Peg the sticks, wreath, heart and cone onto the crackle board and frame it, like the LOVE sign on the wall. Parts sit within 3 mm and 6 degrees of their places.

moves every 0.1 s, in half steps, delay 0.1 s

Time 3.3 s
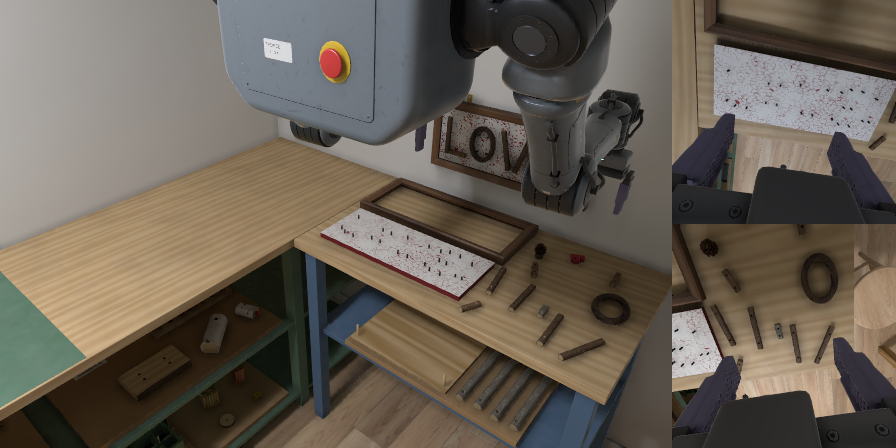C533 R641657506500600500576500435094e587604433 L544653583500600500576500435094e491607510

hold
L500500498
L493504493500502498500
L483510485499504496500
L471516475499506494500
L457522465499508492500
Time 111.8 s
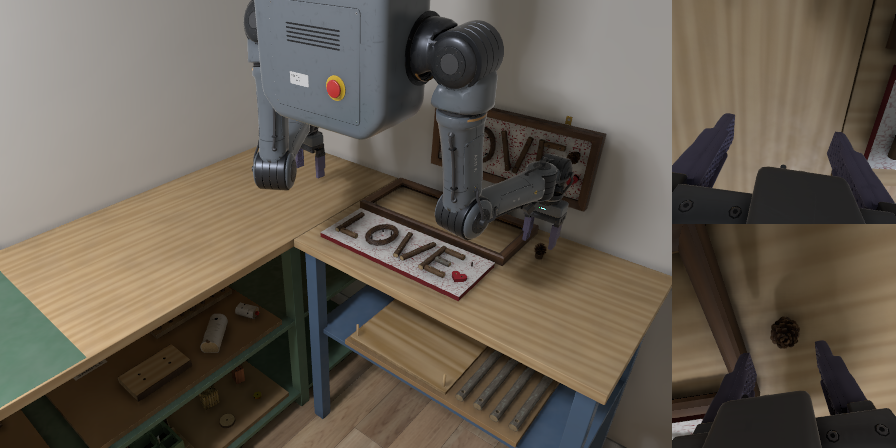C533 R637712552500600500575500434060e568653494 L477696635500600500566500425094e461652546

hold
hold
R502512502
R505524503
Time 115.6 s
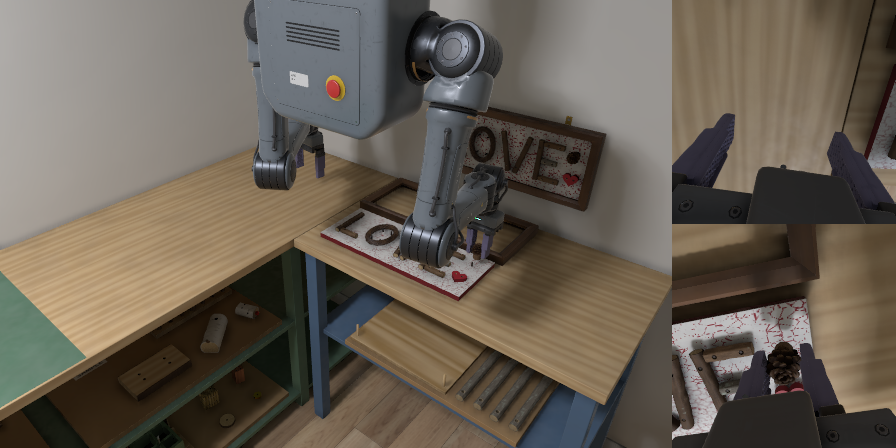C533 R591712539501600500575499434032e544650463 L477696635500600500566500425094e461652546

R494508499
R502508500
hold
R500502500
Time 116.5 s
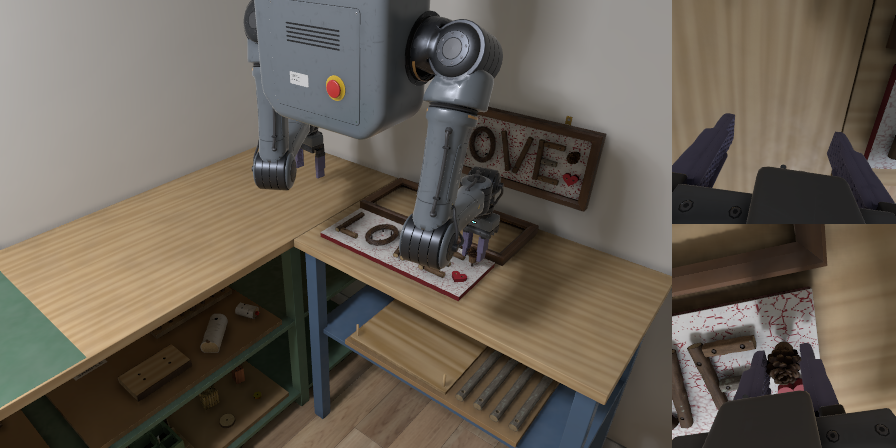C533 R589714539500600500575500434032e544649461 L477696635500600500566500425094e461652546

R500506502
R500506500
R500506500
R500506500
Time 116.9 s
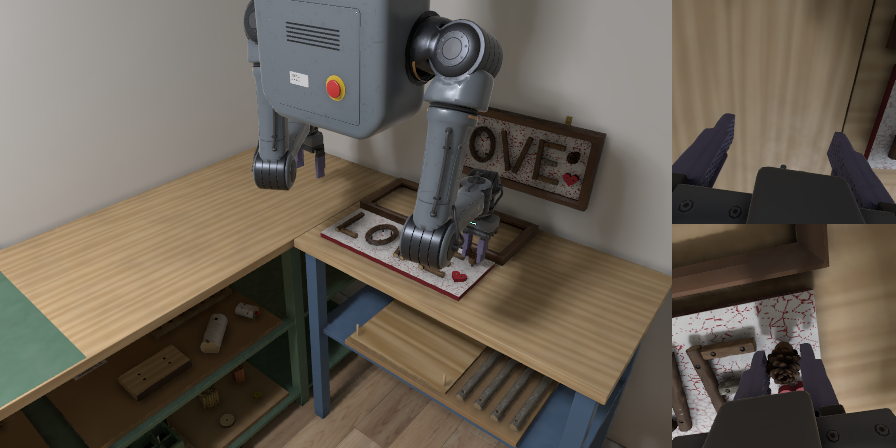C533 R589715539500600500575500434032e544649461 L477696635500600500566500425094e461652546

R500508500
R500510500
R500512500
R500512500
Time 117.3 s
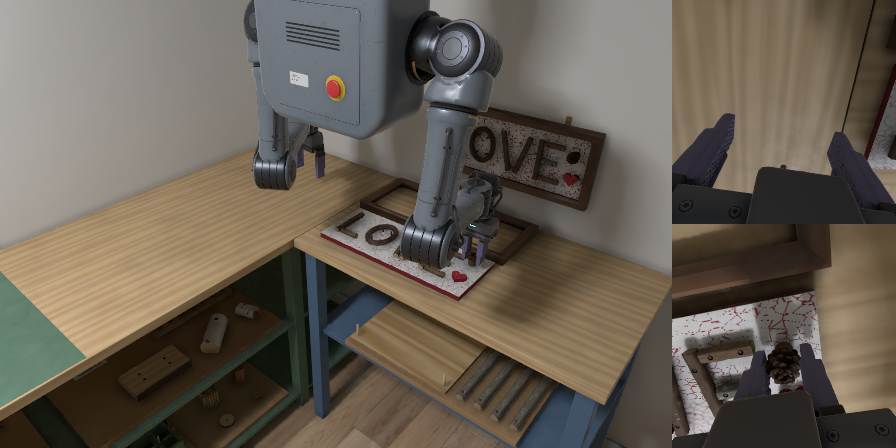C533 R589717539500600500575500434032e544649461 L477696635500600500566500425094e461652546

R500508500
hold
hold
R500504500500500500510
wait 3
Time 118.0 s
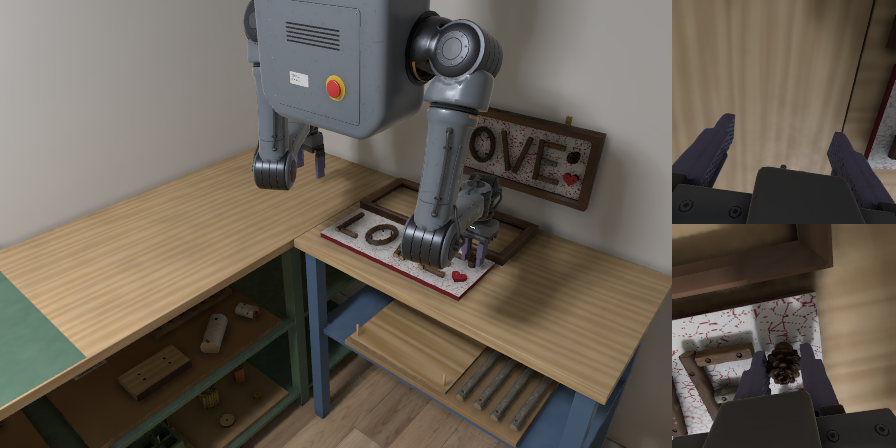C533 R589718539500600500575500434032e544649461 L477696635500600500566500425094e461652546

R500502500
hold
R502492500 L509506505500500500494
R502476502 L522520512500498500500
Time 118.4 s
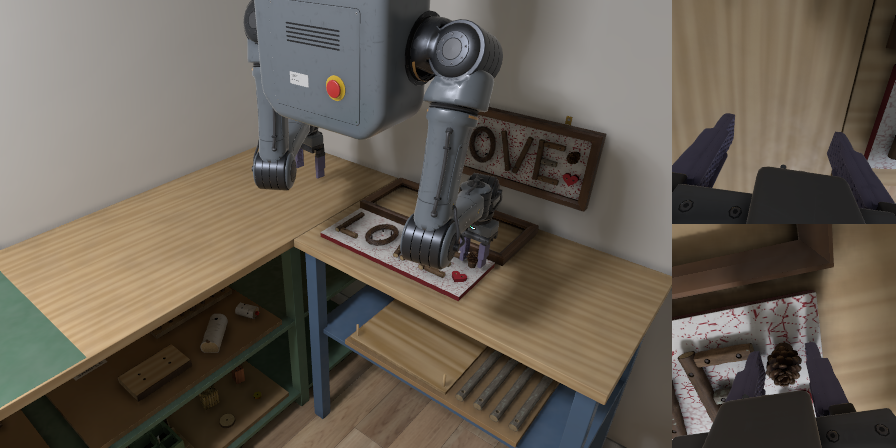C533 R589718539500600500575500434042e544649461 L477696635500600500566500425094e461652546

R509464506 L540532521500498500478
R518462511 L553540525500496500500
R532466519500500500503 L564540527500494500469
R541470523 L574540527500494500500
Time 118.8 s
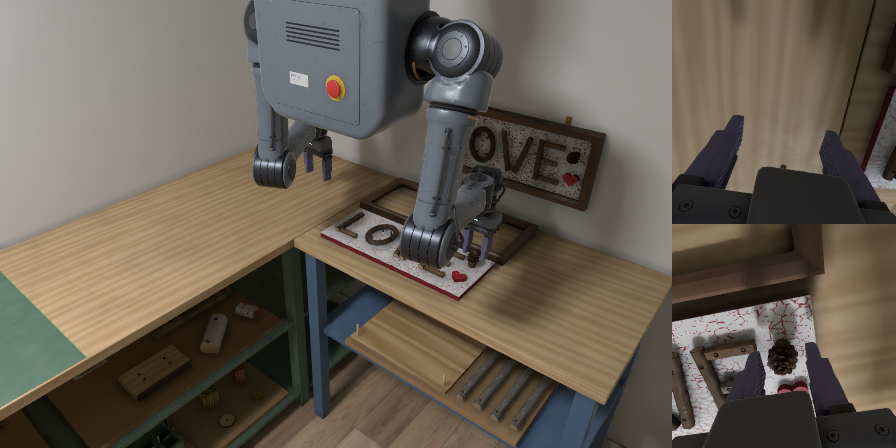C533 R592711540500600500575500434042e545650465 L486704640500600500568500427065e460653554

R550478530500500500504 L583532522500494500488
R559488534 L589520511500494498500
R561496536 L591508498502492498500
R559500534 L591502484500494500500
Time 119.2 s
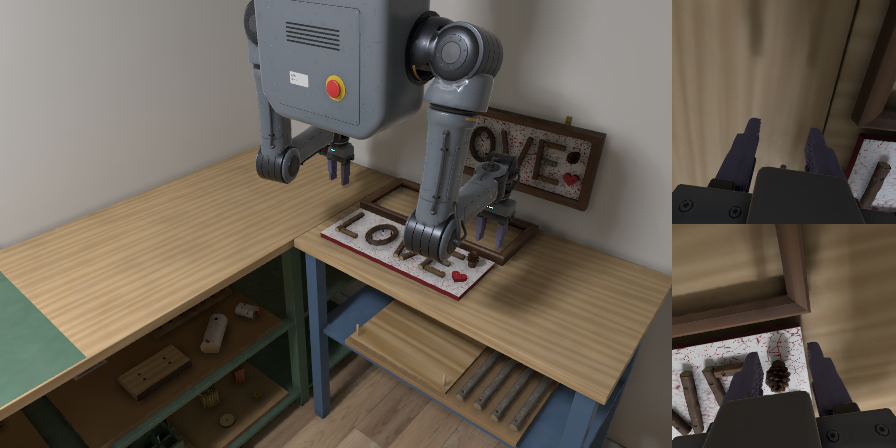C533 R602707546500600500575500434046e548653473 L502710643500600500571500430046e462654562

R550504530 L581500473500494500500
R543506525 L572500471
R534510518 L558500471500498498500
R527516515 L546500475500498498500
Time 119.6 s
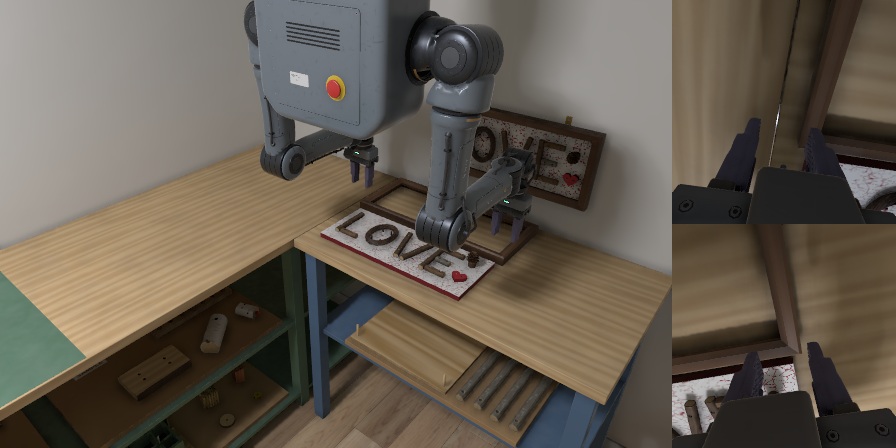C533 R613708553500600500575500434046e555654483 L520710638500600500574500433046e464654567

R516518509 L530502485500498500500
R507514503 L513506494
R500510500 L502508498
R500506500 L498506498
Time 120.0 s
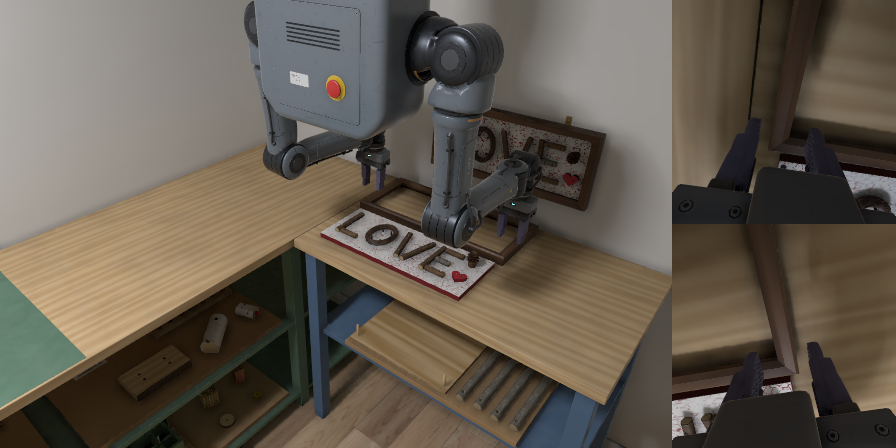C533 R617711555500600500575500434046e558654486 L528711635500600500575500434046e466654569

R500504500 L498504500
hold
L500502500
hold
